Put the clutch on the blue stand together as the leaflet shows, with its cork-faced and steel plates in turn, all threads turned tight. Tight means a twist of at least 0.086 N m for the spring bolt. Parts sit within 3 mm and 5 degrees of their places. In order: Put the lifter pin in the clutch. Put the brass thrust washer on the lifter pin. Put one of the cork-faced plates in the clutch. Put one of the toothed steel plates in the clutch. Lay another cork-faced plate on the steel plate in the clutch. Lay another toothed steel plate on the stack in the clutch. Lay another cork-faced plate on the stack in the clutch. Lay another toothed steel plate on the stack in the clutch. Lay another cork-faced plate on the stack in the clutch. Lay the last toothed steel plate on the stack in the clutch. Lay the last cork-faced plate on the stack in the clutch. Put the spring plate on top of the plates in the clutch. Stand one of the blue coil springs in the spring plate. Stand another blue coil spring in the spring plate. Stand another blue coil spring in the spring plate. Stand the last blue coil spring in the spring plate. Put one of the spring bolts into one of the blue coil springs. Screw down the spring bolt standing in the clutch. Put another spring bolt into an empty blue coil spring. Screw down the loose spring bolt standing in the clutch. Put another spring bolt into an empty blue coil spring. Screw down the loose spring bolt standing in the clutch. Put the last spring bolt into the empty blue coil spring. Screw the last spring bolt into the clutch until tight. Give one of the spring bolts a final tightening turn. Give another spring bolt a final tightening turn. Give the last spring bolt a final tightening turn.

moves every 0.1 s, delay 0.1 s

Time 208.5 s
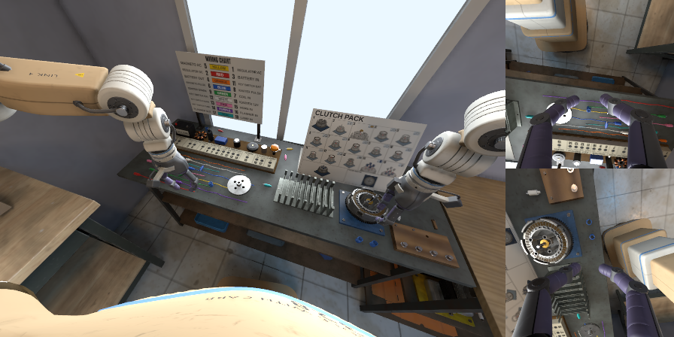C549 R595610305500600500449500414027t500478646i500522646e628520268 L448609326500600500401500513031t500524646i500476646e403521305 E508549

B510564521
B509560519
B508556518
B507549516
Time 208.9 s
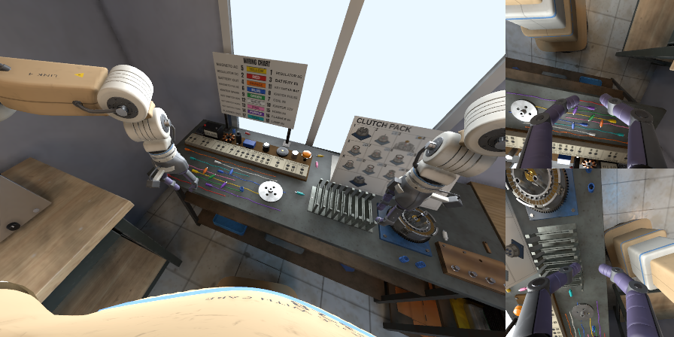C549 R595610305500600500449500414027t500478646i500522646e628520268 L448609326500600500401500513031t500524646i500476646e403521305 E508549

B507543514
B506536512
B505529509
B503521507
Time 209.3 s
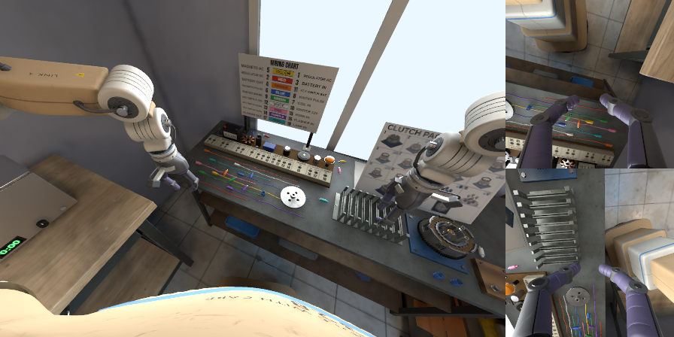C549 R595610305500600500449500414027t500478646i500522646e629520268 L448609326500600500401500513031t500524646i500476646e403521305 E508549

B502512504
hold
hold
hold
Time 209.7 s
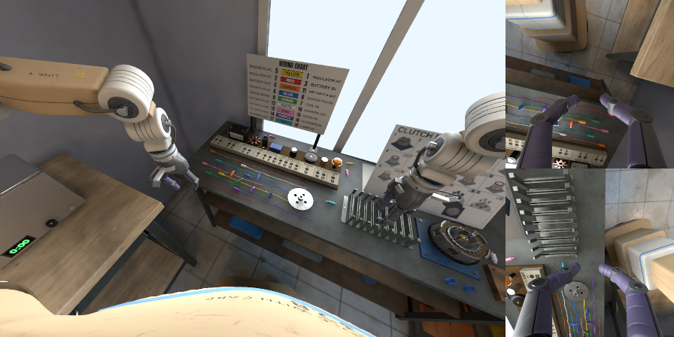C549 R595610305500600500449500414027t500478646i500522646e628520268 L448609326500600500401500513031t500524646i500476646e403521306 E508549

hold
hold
R490505507501506500500t500498500i500502500
R481512516502513501500
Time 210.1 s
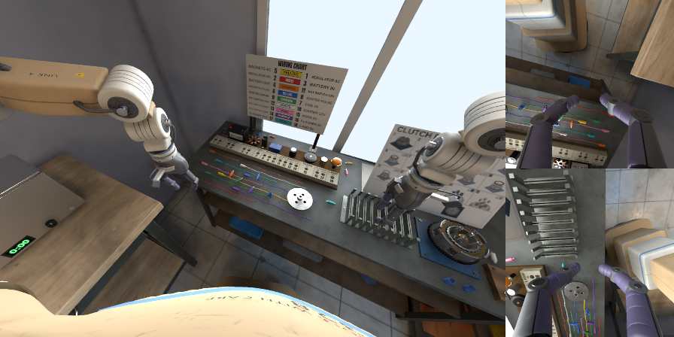C549 R593611307500600501446500416028t500478646i500522646e627521270 L448609326500600500401500513031t500524646i500476646e402521306 E508549

R471519525503520502500
R463525533504526503500
R460528536505528503500
R459528536506528502500
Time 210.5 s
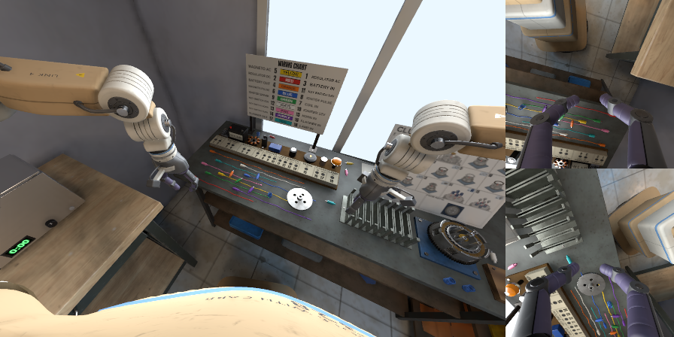C549 R579622320497600505421501439031t500476646i500524647e615529282 L448609326500600500401500513031t500524646i500476646e402521306 E508549

R459528536506529502500
R458528536506529503500
R462526533505527503500
R464524531505525502500
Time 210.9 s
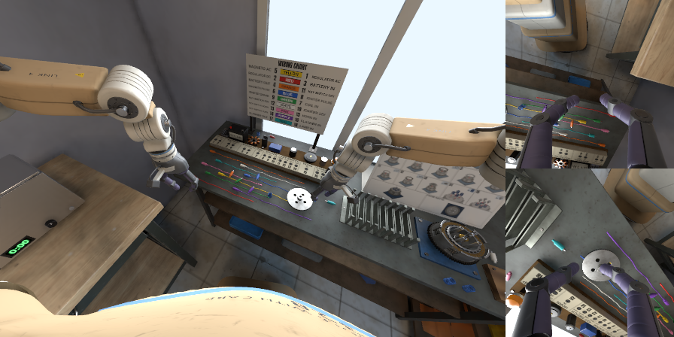C549 R562634336498599512403501476031t500476646i500524647e597541291 L448609326500600500401500513031t500524646i500476646e403521305 E508549

R473518524505520501500
R482512516504514501500
R491505508503507501500
hold
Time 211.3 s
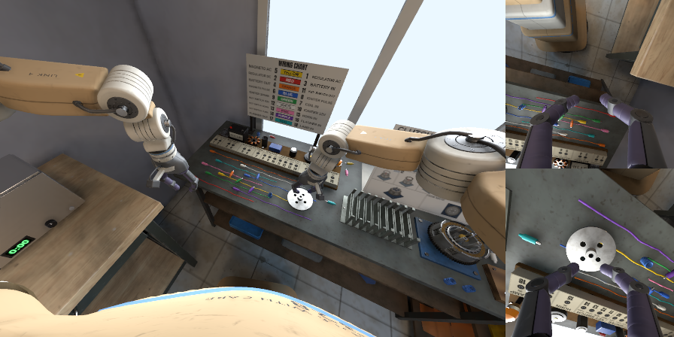C549 R553640343500599517400500498031t500476646i500524647e584547294 L448609326500600500401500513031t500524646i500476646e403521305 E508549

R501499499
hold
R501500498
R502506498
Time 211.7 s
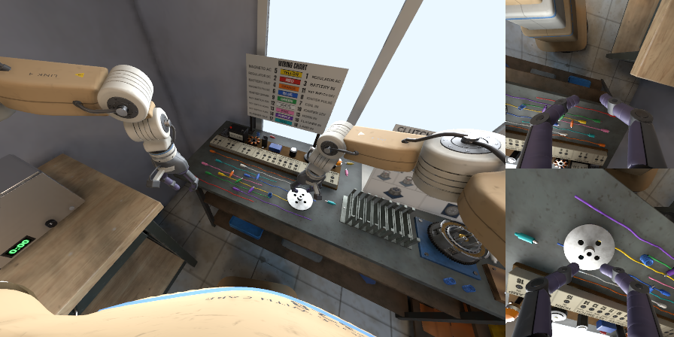C549 R553640344500598518400500498031t500476646i500524647e584547294 L448609326500600500401500513031t500524646i500476646e403521305 E508549

R503514498
R502518498
R502517498
R501515498
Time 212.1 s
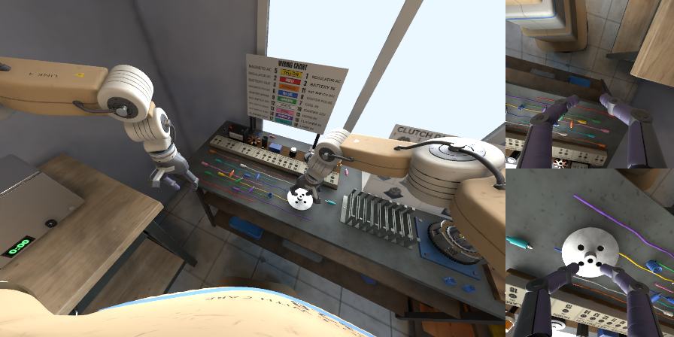C549 R554648344500598517400500498031t500476646i500524647e582552293 L448609326500600500401500513031t500524646i500476646e403521305 E508549

R501513498t500504500i500495500
R501507498
Rt500504500i500495500
Rt500504500i500495500
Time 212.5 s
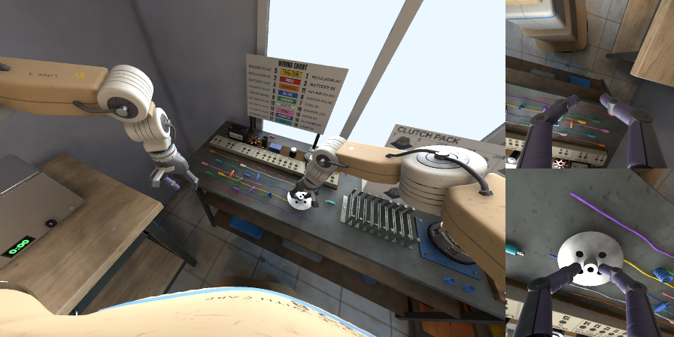C549 R554652344500598518400500498024t500480646i500520647e581555293 L448609326500600500401500513031t500524646i500476646e403521305 E508549

Rt500504500i500495500
Rt500504500i500501500
Rt500501500i500496499
Rt500505498i500490496
Rt500508496i500483493
Rt500510496i500483494
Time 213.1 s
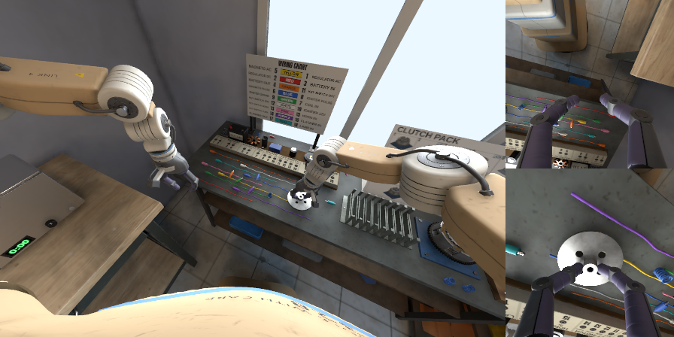C549 R554652343500598518400500498018t500483646i500518646e581555292 L448609326500600500401500513031t500524646i500476646e403521305 E508549

hold
R500494498
R500491498t500506498i500489497
R501489499t500504499i500494498
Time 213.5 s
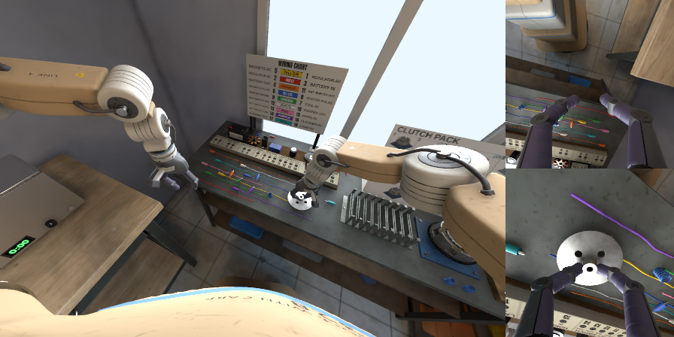C549 R554651343500598518400500498017t500483645i500517646e581554292 L448609326500600500401500513031t500524646i500476646e403521305 E508549

R501487499e501490502
R501479499i500493497
R502471497t500506498i500491497
R513465493t500508497i500490496
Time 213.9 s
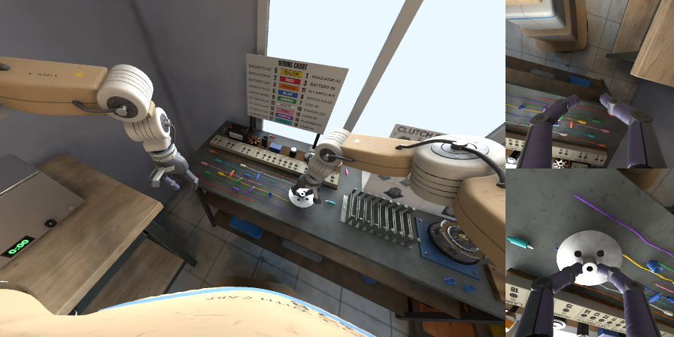C549 R554644343500598518400500498018t500482646i500517646e583550293 L448609326500600500401500513031t500524646i500476646e403520305 E508549

R526465488499502500500t500509497i500488496
R539471484499504500500t500510496i500487495
R547481480499506500500t500510496i500485494
R554487478500507501500
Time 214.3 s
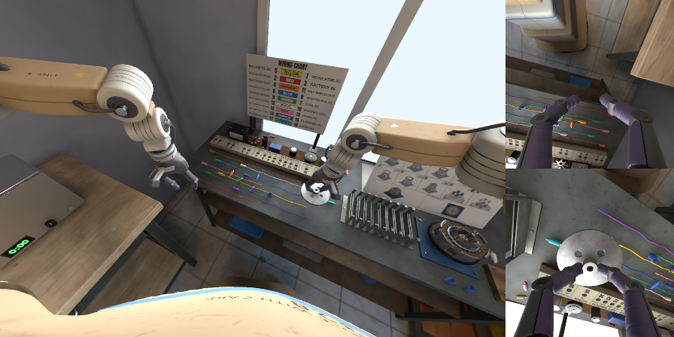C549 R566631339501598518400500502017t500483646i500517646e597541291 L448609326500600500401500513031t500524646i500476646e403520305 E508549

R557489477500506501500t500510496e546489476
R557488477499506500500
R557488476499506500500
R555489476499506500500t500507498i500489496
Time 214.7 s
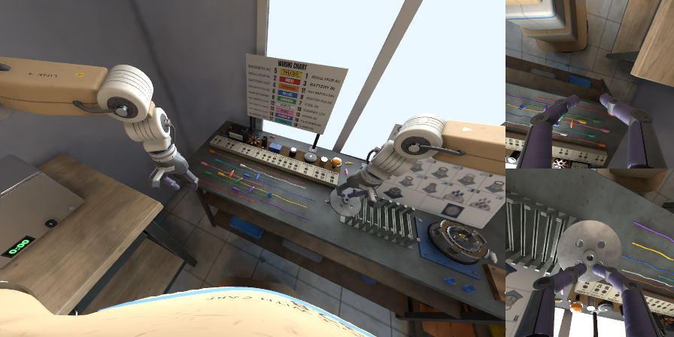C549 R593626328502598518401500512000t500491642i500505642e622536277 L448609326500600500401500513031t500524646i500476646e402521306 E508549

R557489476499507500500t500503500i500494499
R556489477500506500500t500497504i500505505
R541492483500504499500t500498503i500504504
R517495492t500500502i500502503
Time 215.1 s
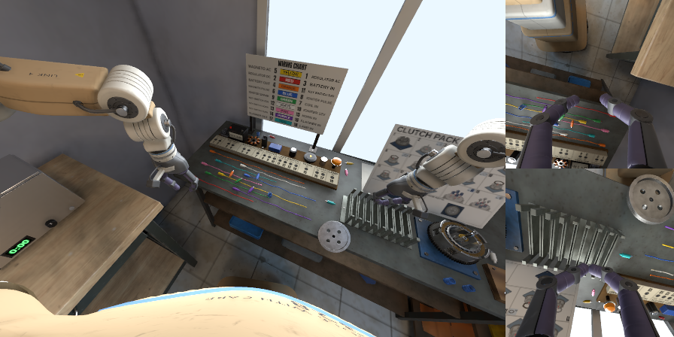C549 R615623320503598518402499520002t500489646i500508645e634534262 L448609326500600500401500513031t500524646i500476646e402521306 E508549

Rt500504500i500498501
Rt500505500i500496500
Rt500505500i500496500
Rt500504498i500494497
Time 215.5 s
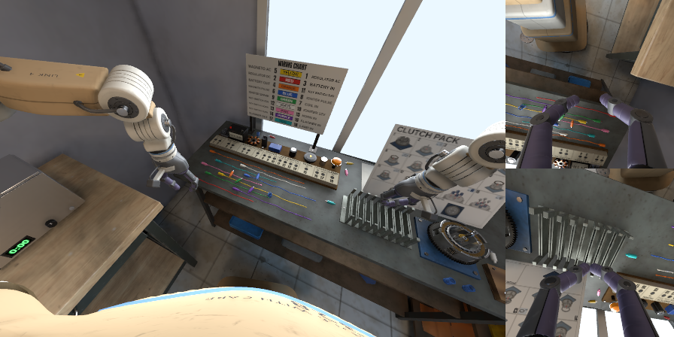C549 R616622320504598517402500521000t500493646i500507647e634534262 L448609326500600500401500513031t500524646i500476646e402521306 E508549

Rt500504498i500493497
hold
Ri500494498
hold
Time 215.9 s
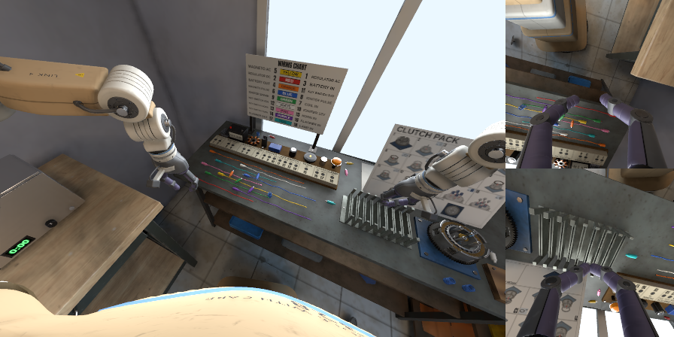C549 R616622320504598517402500521000t500493646i500506646e634534262 L448609326500600500401500513031t500524646i500476646e402521306 E508549

hold
Rt500503499i500495498
hold
hold
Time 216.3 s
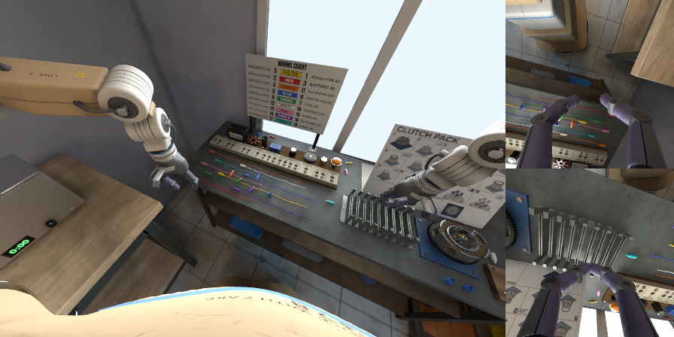C549 R616622320504598517402500521000t500493646i500506647e634534262 L448609326500600500401500513031t500524646i500476646e402521306 E508549

hold
hold
hold
hold
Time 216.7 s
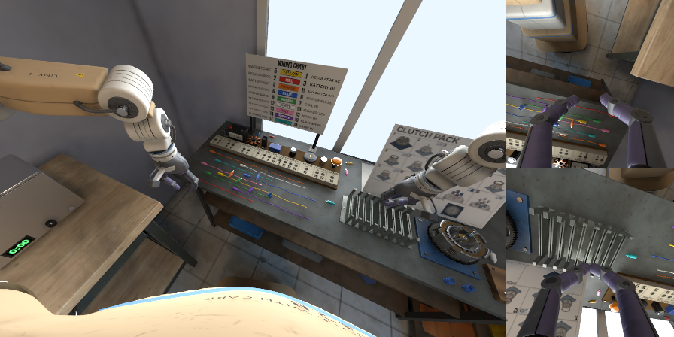C549 R616622320504598517402500521000t500493646i500506647e634534262 L448609326500600500401500513031t500524646i500476646e402521306 E508549

Rt500503498
hold
hold
Ri500496498
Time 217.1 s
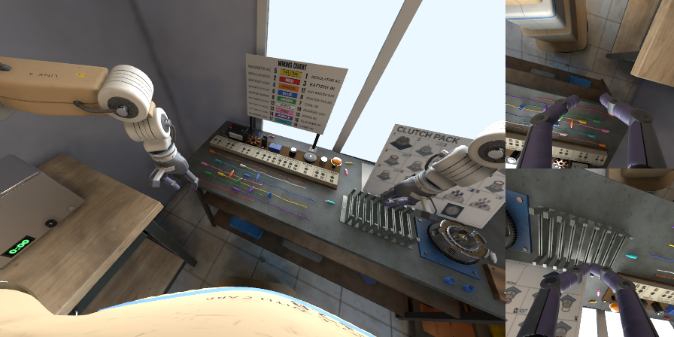C549 R616622320504598517402500521000t500493646i500506647e634534262 L448609326500600500401500513031t500524646i500476646e402521306 E508549

Rt500502499
hold
hold
hold
